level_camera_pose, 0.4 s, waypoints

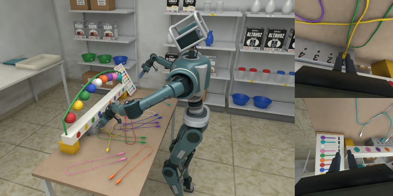R -66 687 1755, -56 83 -4, 7 0 -100, 22. L -333 838 1187, -56 81 17, -29 0 -96, 11. Base. Camera 890, 0 46 89, 100 1 0
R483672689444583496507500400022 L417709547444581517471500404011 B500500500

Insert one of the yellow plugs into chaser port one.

R484672689 L417709546445581518471501404022
